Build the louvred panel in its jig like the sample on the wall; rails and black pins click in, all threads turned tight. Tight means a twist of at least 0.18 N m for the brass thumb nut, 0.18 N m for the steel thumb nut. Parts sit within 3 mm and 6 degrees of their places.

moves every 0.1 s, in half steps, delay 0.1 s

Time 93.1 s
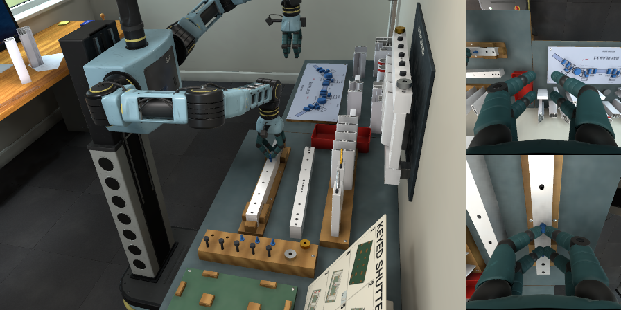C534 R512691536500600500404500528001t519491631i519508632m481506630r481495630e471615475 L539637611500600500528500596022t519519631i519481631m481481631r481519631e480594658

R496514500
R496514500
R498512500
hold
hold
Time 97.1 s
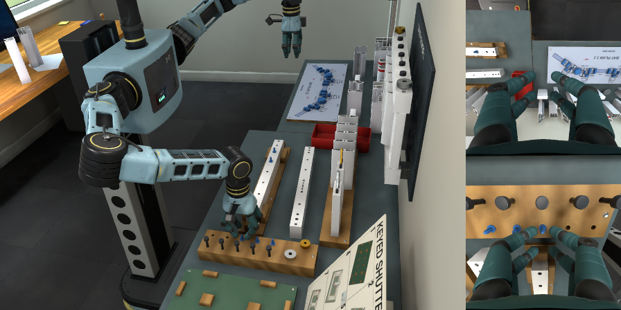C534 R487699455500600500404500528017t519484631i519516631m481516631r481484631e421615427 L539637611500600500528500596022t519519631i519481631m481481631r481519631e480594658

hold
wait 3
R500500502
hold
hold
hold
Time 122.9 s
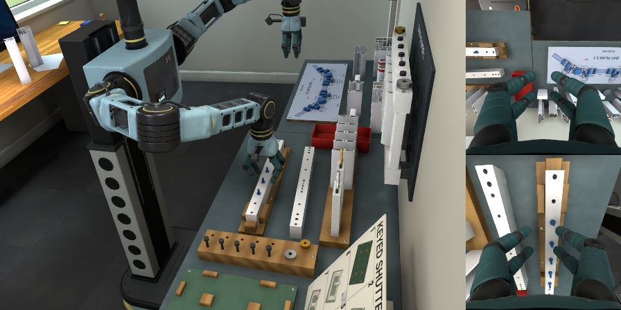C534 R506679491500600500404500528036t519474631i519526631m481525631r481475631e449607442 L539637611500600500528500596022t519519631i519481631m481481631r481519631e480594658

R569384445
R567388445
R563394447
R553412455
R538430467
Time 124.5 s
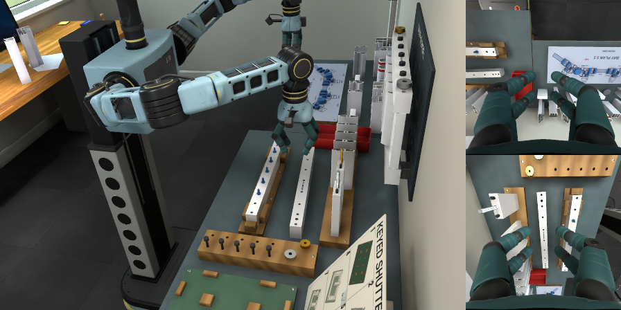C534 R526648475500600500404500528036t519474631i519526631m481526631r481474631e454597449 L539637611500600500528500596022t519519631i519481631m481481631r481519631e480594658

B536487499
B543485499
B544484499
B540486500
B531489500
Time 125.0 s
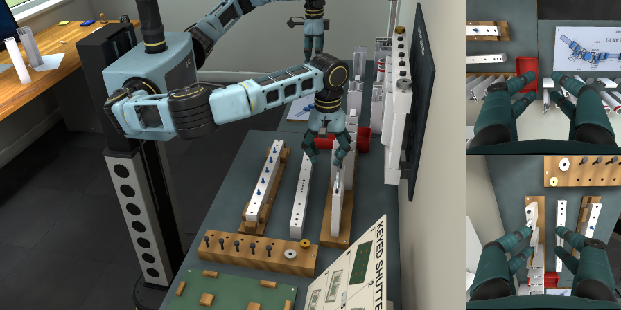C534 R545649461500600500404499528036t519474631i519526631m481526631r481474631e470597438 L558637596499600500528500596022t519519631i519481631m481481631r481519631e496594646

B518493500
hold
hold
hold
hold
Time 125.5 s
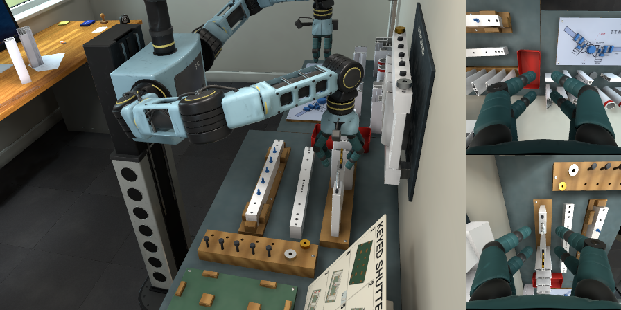C534 R548647457500600500404500528036t519474631i519526631m481526631r481474631e476597431 L562636593500600500528500596022t519519631i519481631m481481631r481519631e503595641

hold
hold
hold
hold
hold
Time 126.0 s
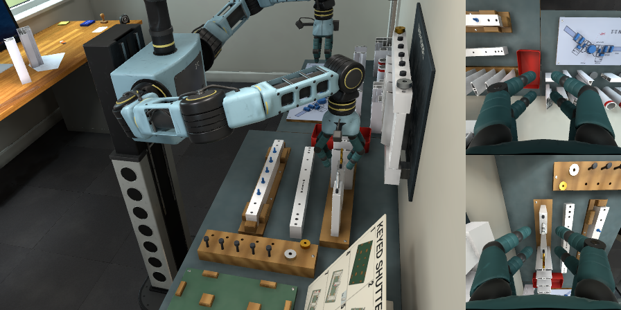C534 R549648457500600500404500528036t519474631i519526631m481526631r481474631e477597432 L563637593500600500528500596022t519519631i519481631m481481631r481519631e504594640

hold
hold
R500516500
R500534500
R500562500
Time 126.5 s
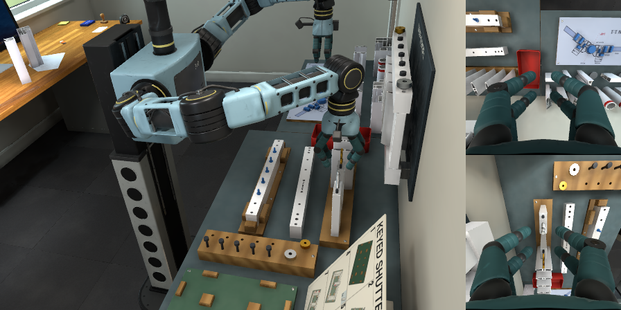C534 R549649457500600500404500528036t519474631i519526631m481526631r481474631e477597432 L563637593500600500528500596022t519519631i519481631m481481631r481519631e504594640

R498584500
R498596498
R496598498
R496584498
R496566500
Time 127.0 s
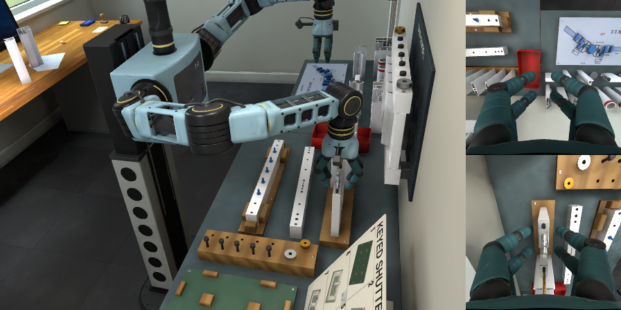C534 R550666457500600500404500528036t519474631i519526631m481526631r481474631e478604431 L563637593500600500528500596022t519519631i519481631m481481631r481519631e503594640

R498542500
hold
hold
hold
hold
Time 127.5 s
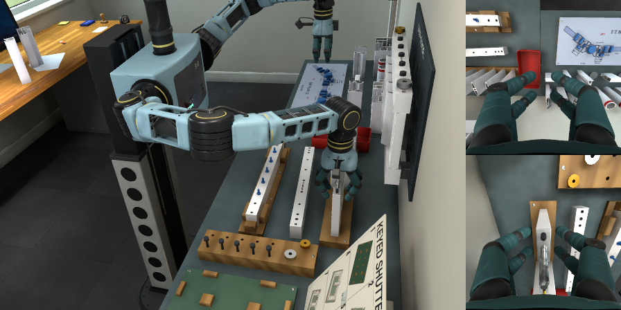C534 R550673458500600500404500528036t519474631i519526631m481526631r481474631e478608430 L563637593500600500528500596022t519519631i519481631m481481631r481519631e503594640

R496498498t500505500i500495500m500494500r500506500
R496496498t500505499i500494499m500494499r500506499
Rt500518494i500473490m500473490r500527490
Rt500504500i500496500m500495500r500504500
Rt500501502i500499502m500502502r500498502
Rt500511496i500483493m500481492r500519492
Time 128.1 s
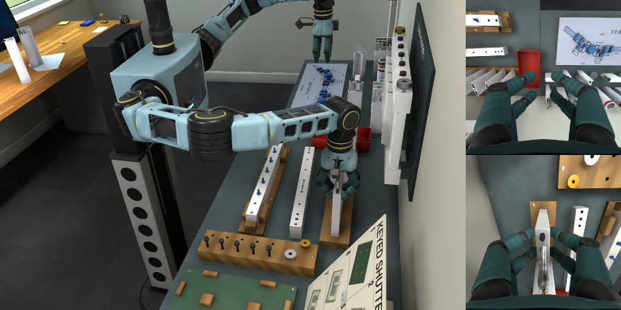C534 R549673457500600500404500528018t519482630i519516629m481517630r481483630e478608430 L563637593500600500528500596022t519519631i519481631m481481631r481519631e503594640

Rt500527485i500461474m500460473r500541473
Rt500536474i500452454m500451453r500549453
Rt500534476i500453455m500452455r500548455
R496494500m500452454
R496478500r500547455
R496460500
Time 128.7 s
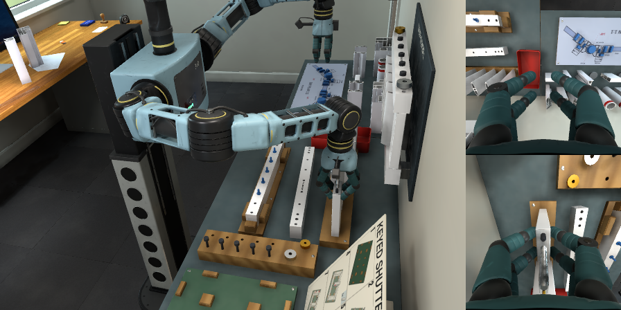C534 R549673457500600500404500528012t519486629i519514629m481514629r481486629e478608430 L563637593500600500528500596022t519519631i519481631m481481631r481519631e503594640

R498450498
R498448498
R498462498
hold
hold
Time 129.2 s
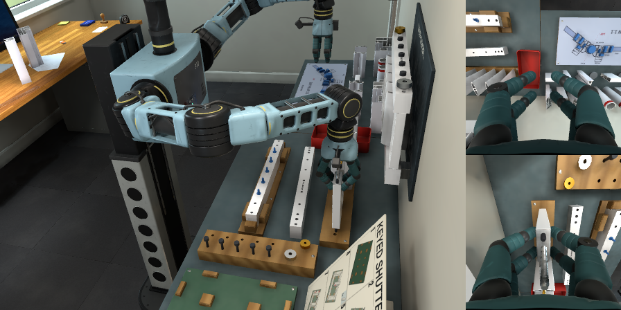C534 R549665457500600500404500528012t519486629i519514629m481514629r481486629e477604430 L563637593500600500528500596022t519519631i519481631m481481631r481519631e503594640

hold
hold
R478490508
R456480515
R426468527502500500500
R406460533e449474461
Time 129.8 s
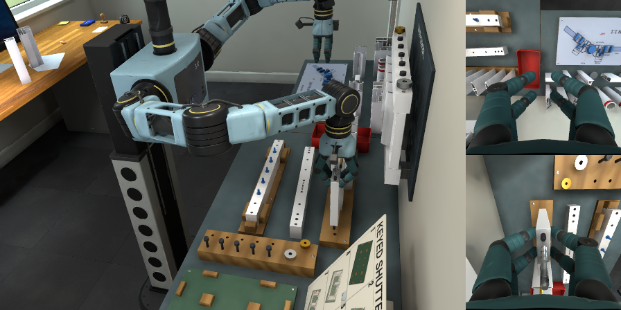C534 R547663458500600500404500528012t519486629i519514629m481514629r481486629e476603429 L563637593500600500528500596022t519519631i519481631m481481631r481519631e503594640

R387460538504500502500e441474459
R379462540t500532478i500453454
R373470540
R371478538
R369488538
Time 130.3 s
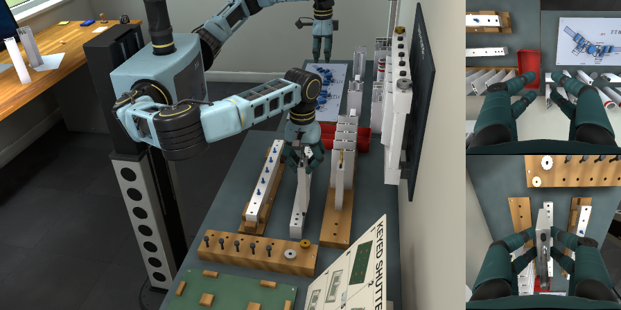C534 R526656466501600501404500528012t519486629i519514629m481514629r481486629e464599420 L562637593500600500528500596022t519519631i519481631m481481631r481519631e504594640

R369494536
R376498534
R388502530e454498483
R414514523e468500490
R442522515e482504494
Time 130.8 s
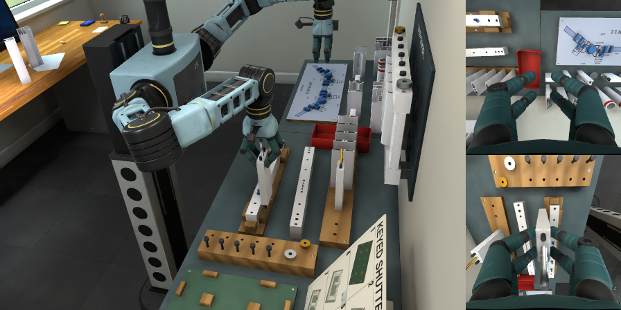C534 R502654473501600501404500528012t519486629i519514629m481514629r481486629e452599414 L562637593500600500528500596022t519519631i519481631m481481631r481519631e504594640

R470520508
R486512504
hold
R496500500500500502500
hold
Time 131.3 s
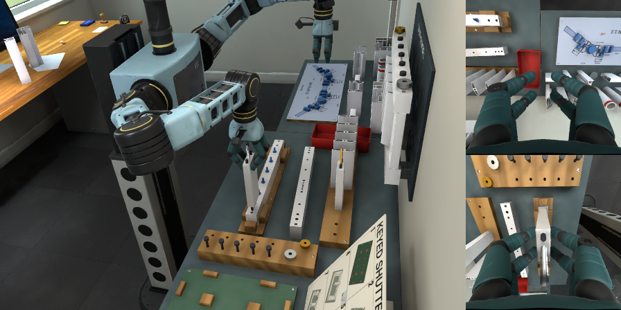C534 R495657475500600502404499528012t519486629i519514629m481514629r481486629e449600413 L563637593500600500528500596022t519519631i519481631m481481631r481519631e504594640

hold
R498502500
R498506500
R496508500
R496510500
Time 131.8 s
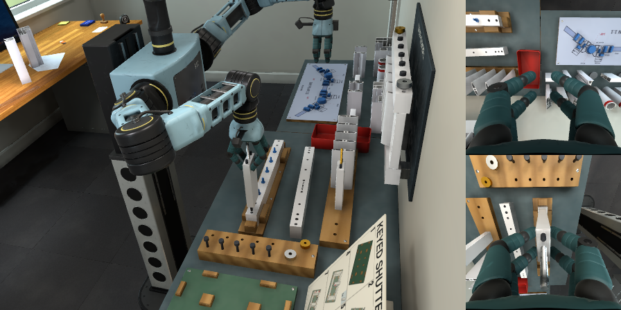C534 R495658475499600502404498528012t519486629i519514629m481514629r481486629e449600413 L563637593500600500528500596022t519519631i519481631m481481631r481519631e504594640

R498510500
R498510500
R498510500
R498510500
R498512500
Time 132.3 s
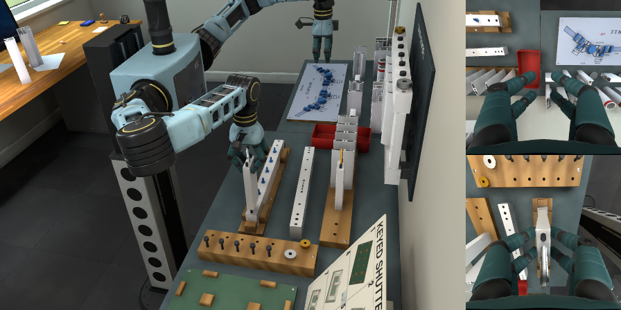C534 R495660475499600502404498528012t519486629i519514629m481514629r481486629e450601413 L562637593500600500528500596022t519519631i519481631m481481631r481519631e504594640

R498512500
R498510500
hold
hold
hold
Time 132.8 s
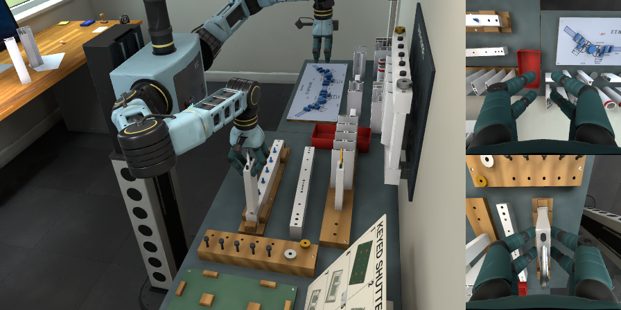C534 R495662475499600502404498528012t519486629i519514629m481514629r481486629e450602413 L563637593500600500528500596022t519519631i519481631m481481631r481519631e504594640

hold
R498500500t500532479i500453453m500453453r500547454
R498504500
R498510500
R496512500
R498512500
R498512500
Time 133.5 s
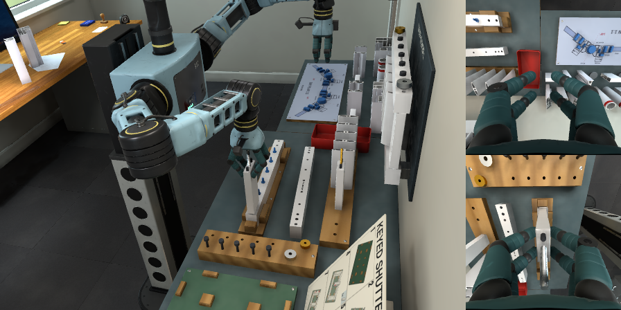C534 R495664475499600502404498528012t519485629i519514629m481514629r481486629e450602413 L563637593500600500528500596022t519519631i519481631m481481631r481519631e504594640

R498516500
R498520498
R498524498
R498526498t500533477i500454456m500453455
R498528498
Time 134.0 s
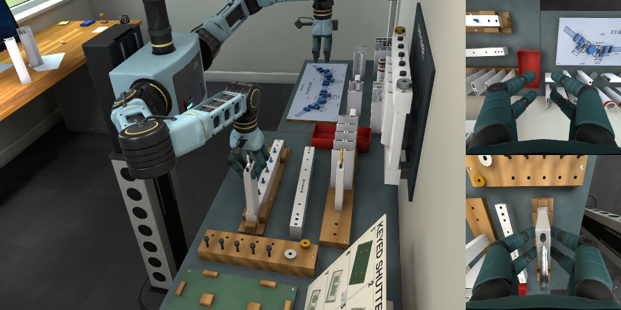C534 R495664475499600501404499528012t519485629i519514629m481514629r481486629e450602413 L562637593500600500528500596022t519519631i519481631m481481631r481519631e504594640

hold
R500500498500500500500
hold
hold
hold
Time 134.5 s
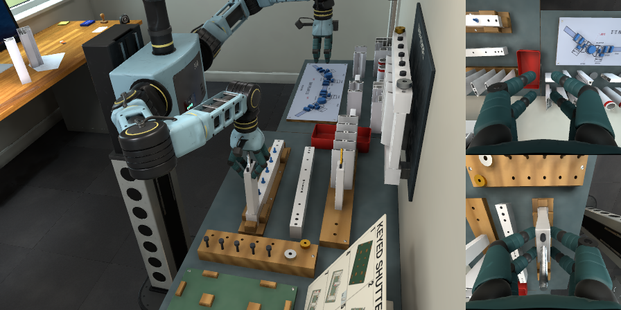C534 R495664475499600501404499528012t519485628i519514629m481514629r481486629e450603413 L563637593500600500528500596022t519519631i519481631m481481631r481519631e504594640

hold
hold
R496500500500500500500t500528483i500459467m500458466r500542466
Rt500512495i500481491m500481491r500519491
Rt500499500i500501500m500501500r500499500
Rt500497500i500503500m500503500r500497500
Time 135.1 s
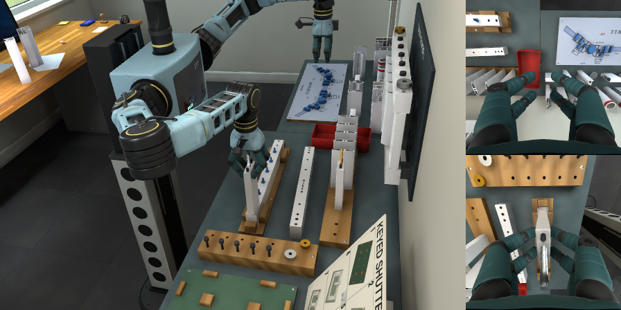C534 R495664475499600502404499528014t519485628i519515629m481515629r481485629e450603413 L563637593500600500528500596022t519519631i519481631m481481631r481519631e504594640

Rt500495500i500504500m500504500r500495500
R498496498t500492502i500508501m500508501r500492501
R498476498t500492502i500509501m500509501r500491501
R498448500t500495502i500507501m500506501r500494501
R498420500
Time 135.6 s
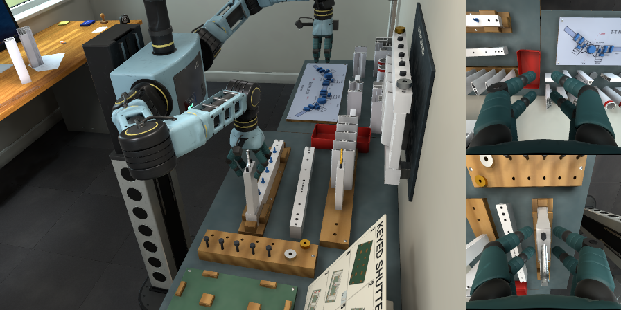C534 R495662475499600502404499528032t519475630i519524630m481524630r481476630e450602413 L563637593500600500528500596022t519519631i519481631m481481631r481519631e504594640

R500400500i500501501
R516400502
R538410505e524460520
R574442509e552464533 L498500500
R606474511
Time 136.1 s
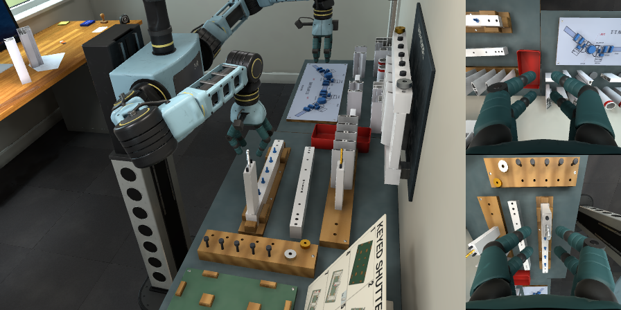C534 R498644475499600501404499529035t519475631i519526631m481525631r481475631e450596415 L562637593500600500528500596022t519519631i519481631m481481631r481519631e504594640

R628498514t500499500
R638510516498500498500
R642514516
R642514516
R642514516
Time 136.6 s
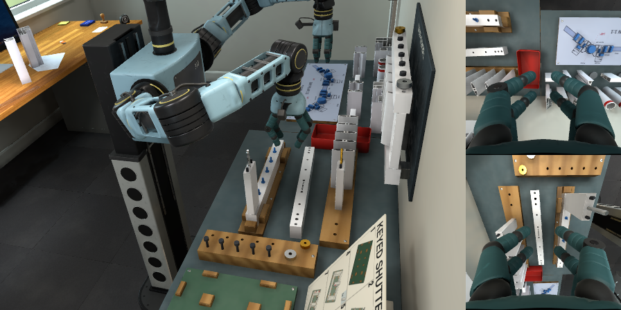C534 R524644478498600501404498528036t519474631i519526631m481525631r481475631e467593425 L563637593500600500528500596022t519519631i519481631m481481631r481519631e504594640

R640516516
R636524514498500494500
R624538512
R590564509
R552588505
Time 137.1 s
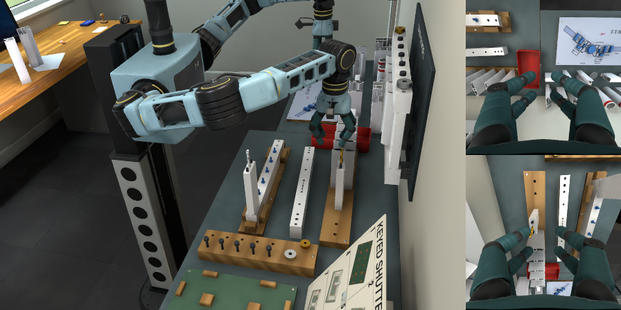C534 R552648481498600501404498528036t519474631i519526631m481525631r481475631e484596442 L563637593500600500528500596022t519519631i519481631m481481631r481519631e503594641

R522606500e520542514
R506610498
R500600498
R496582498
R496552500
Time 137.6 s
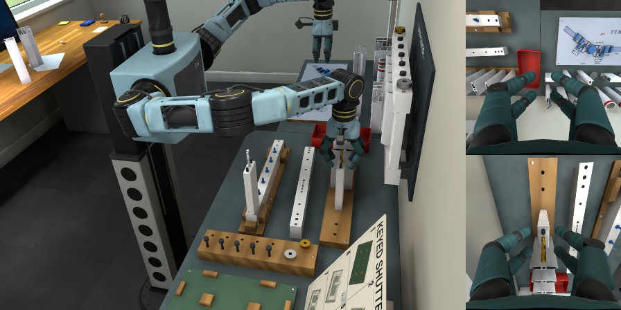C534 R557668482500600500404500528036t519474631i519526631m481525631r481475631e489605446 L562637593500600500528500596022t519519631i519481631m481481631r481519631e503594641

hold
hold
hold
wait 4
R496498496
hold
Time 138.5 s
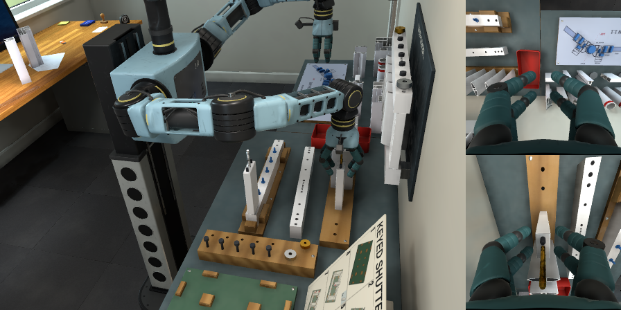C534 R557673482500600500404500528036t519474631i519526631m481525631r481475631e489608446 L563637593500600500528500596022t519519631i519481631m481481631r481519631e503594641

hold
hold
R498500500
hold
Rt500505500i500494500m500495500r500505500
R498498500t500512500i500489500m500489500r500511500
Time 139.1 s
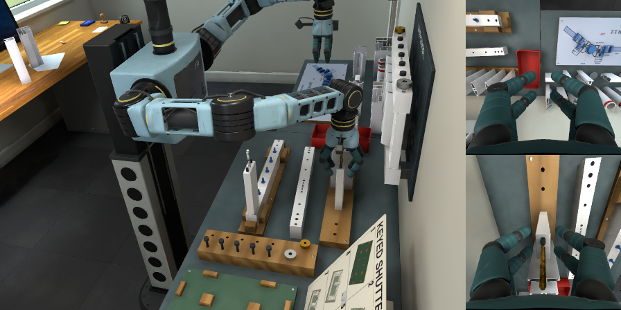C534 R556673481500600500404500528036t519474631i519525631m481525631r481475631e489608445 L563637593500600500528500596022t519519631i519481631m481481631r481519631e503594641

Rt500504500i500497499m500497500r500503500
R498496500t500511496i500482493m500482494r500517494
Rt500504500i500496500m500496500r500503500
Rt500501501i500501501m500500501r500499501
Rt500514494i500479491m500478490r500522490
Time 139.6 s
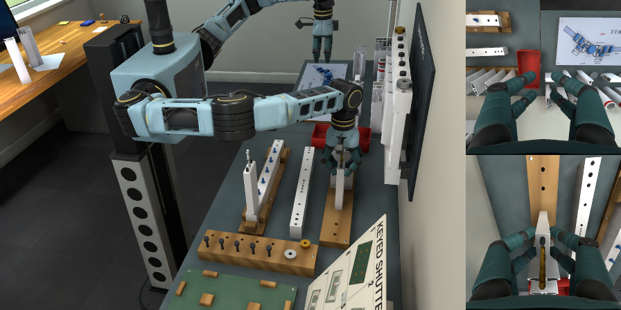C534 R557673482500600500404500528017t519483630i519516630m481516630r481483630e489607446 L563637593500600500528500596022t519519631i519481631m481481631r481519631e503594641

Rt500529483i500458470m500458470r500542470
Rt500534476i500453458m500453458r500547458
Rt500530480i500455462m500455462r500544463
R498496498t500529481i500456463m500456463r500543464
R498480498
R498462498t499530480i500455461m500455461r500544462
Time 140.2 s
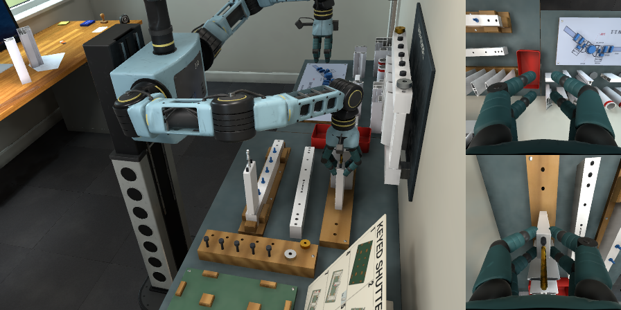C534 R557673482500600500404500528013t519486629i519515630m481514630r481485629e489607446 L563637593500600500528500596022t519519631i519481631m481481631r481519631e503594641

R498448498500500500500i500455460m500455460r500545461
R496448500
R496460500
Rt500532479i500454458m500454458r500546459
Rt500532478i500454457m500453456r500546458
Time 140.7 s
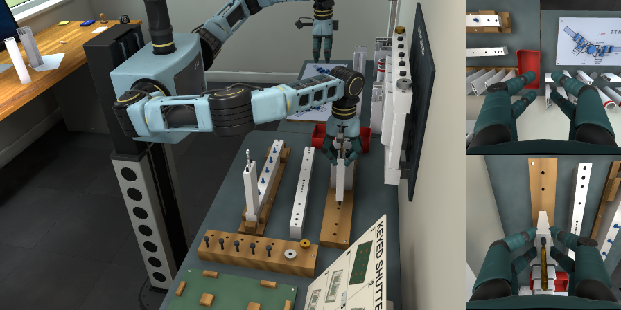C534 R557664482500600500404500528013t518486629i519514630m481514630r481486629e489604446 L562637593500600500528500596022t519519631i519481631m481481631r481519631e503594641

R498496498
hold
hold
R478490512
R456480527502500500500
R427466547
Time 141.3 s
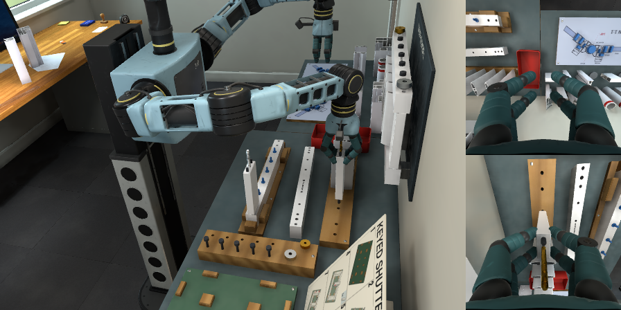C534 R555663483500600500404500528013t518486629i519514630m481514630r481486629e488603446 L563637593500600500528500596022t519519631i519481631m481481631r481519631e503594641

R407458563504500502500i500453456
R399456579
R403462595
R416472611
R430482625
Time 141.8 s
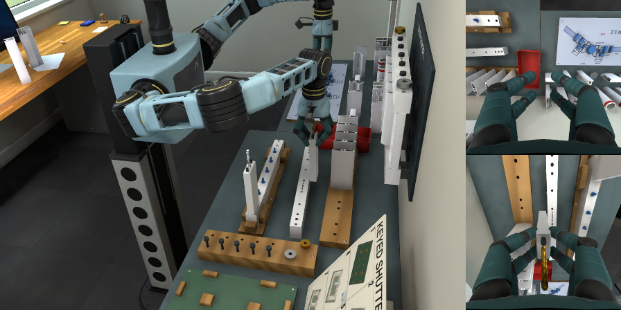C534 R538656497500600501404500528012t518486629i519514630m481514630r481486629e484598441 L562637593500600500528500596022t519519631i519481631m481481631r481519631e503594641

R444490635502498502500
R450496639e533488584
R454498639e531488594
R456498639
R456498639
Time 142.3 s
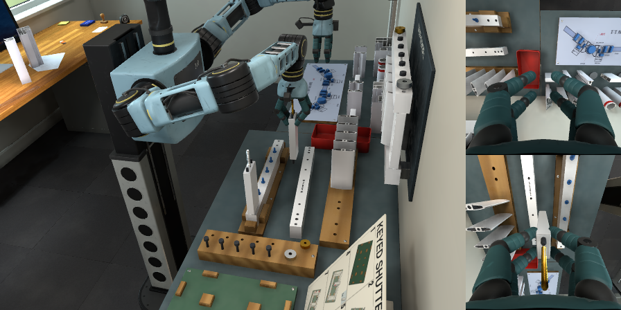C534 R528654524499600502404499528012t518486629i519514630m481514630r481486629e490594455 L563637593500600500528500596022t519519631i519481631m481481631r481519631e504594640

R456500639
R458500633
R462502623
R469512594
R479520562
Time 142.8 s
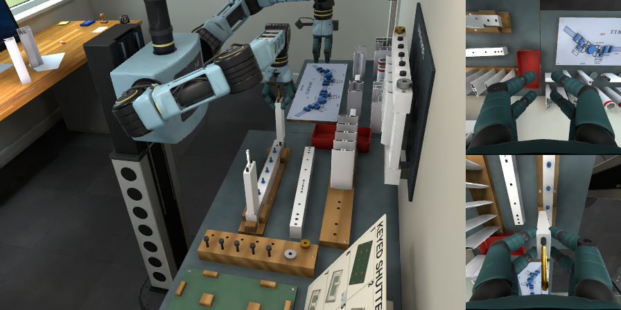C534 R521655551499600501404498528012t518486629i519514630m481514630r481486629e493594477 L563637593500600500528500596022t519519631i519481631m481481631r481519631e504594640

R488520532
Rt501532479m500453455
hold
hold
hold
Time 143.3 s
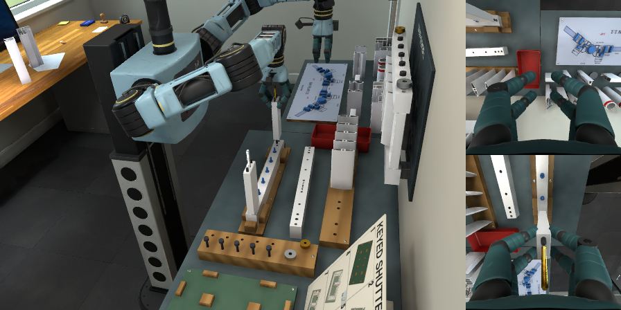C534 R519658557499600502404498528012t519486629i519514630m481514630r481486629e493595484 L563637593500600500528500596022t519519631i519481631m481481631r481519631e504594640

hold
R498504498
R498508498
R498512500t499531480
R498512500
R496512500
R496514498
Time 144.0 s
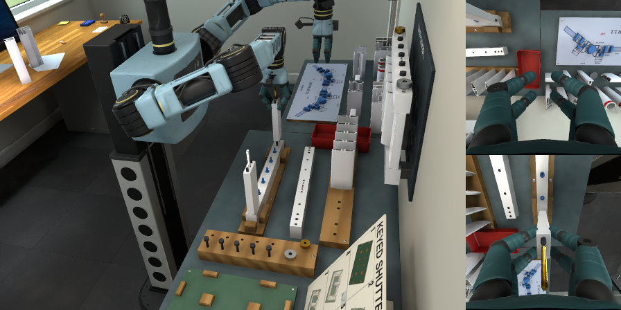C534 R519660557499600502404498528012t519486629i519514630m481514630r481486629e494596484 L563637593500600500528500596022t519519631i519481631m481481631r481519631e504594640

R496514498
R498514498
hold
hold
hold
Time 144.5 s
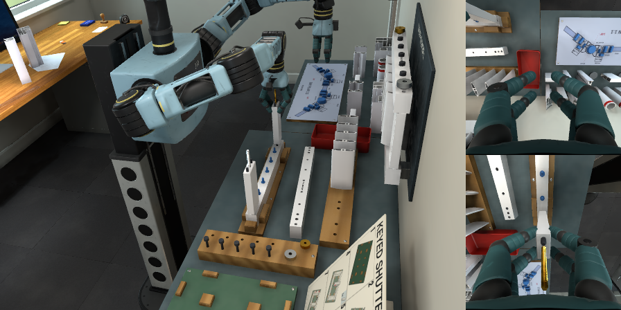C534 R519662557499600502404498528012t519486629i519514630m481514630r481486629e494597484 L563637593500600500528500596022t519519631i519481631m481481631r481519631e504594640

hold
Rt500532479i500453453m500453453r500547456
R496502498t500533478i500452452m500452452r500547454
R498508498
R498512498
R498512498
R496512498
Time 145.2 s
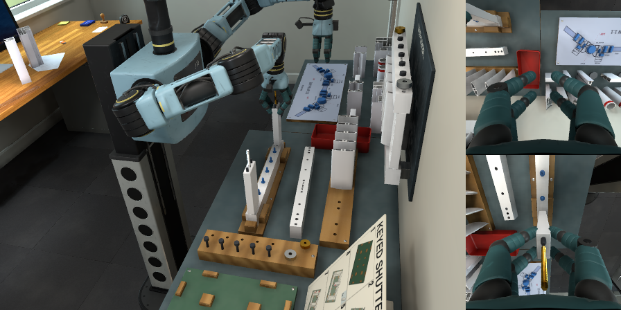C534 R519664557499600502404498528012t519486629i519514630m481514630r481486629e494598484 L563637593500600500528500596022t519519631i519481631m481481631r481519631e504594640

R496512498
R496516498
R498520498
R498524498
R498528498t500534476i500453454m500452453
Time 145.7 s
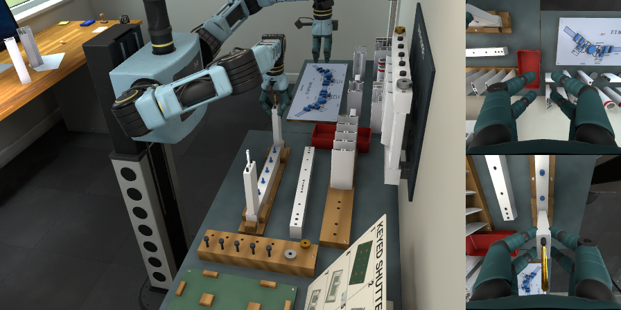C534 R519665557499600503404499528012t519486629i519514629m481514630r481486629e494598484 L562637593500600500528500596022t519519631i519481631m481481631r481519631e504594640

hold
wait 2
R498522498t500519490i500470482m500469481r500530482
R498518498t500500501i500500501m500499500r500499500
R498514498t500498500i500502500m500502500r500498500
R498510496500502500500t500496500i500504500m500504500r500496500
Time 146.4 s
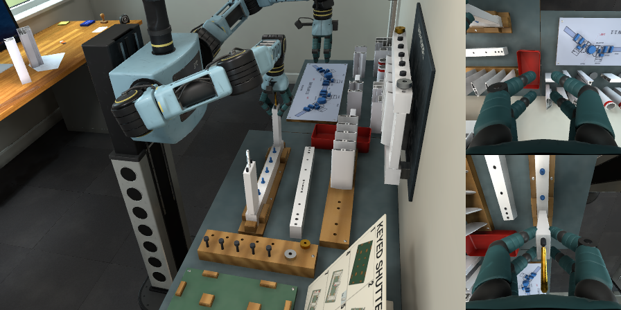C534 R519665558499600503404498528014t519485628i519515629m481515630r481485629e494599485 L562637593500600500528500596022t519519631i519481631m481481631r481519631e504594640

R498502498t500489501i500511500m500512500r500489501
R496490498t500473501i500527500m500528500r500474501
R494470498t500477502i500525501m500525501
R496448498i500517501m500517501r500483501
R496422498m500506500
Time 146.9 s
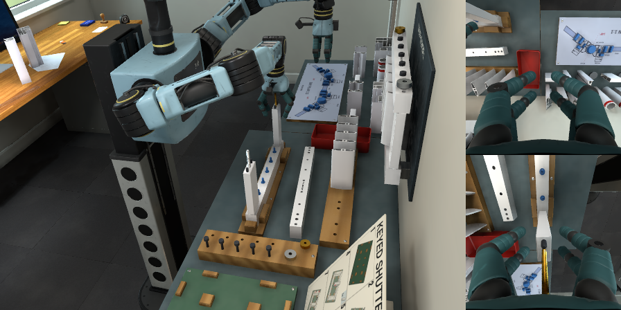C534 R519665557499600503404498528058t519462630i519536631m481537631r481464631e494599484 L562637593500600500528500596022t519519631i519481631m481481631r481519631e504594640

R498402496
R496394486500498500500
R492400470500496500500
R487424434502494500500
R483450400504492500500 L498500494
